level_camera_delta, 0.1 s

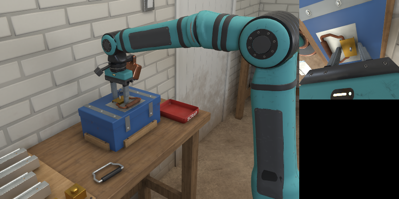R -135 457 988, 0 100 0, -78 0 62, 52. Camera 603, -2 43 90, 100 4 0

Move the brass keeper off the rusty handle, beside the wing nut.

R500500500500500500460
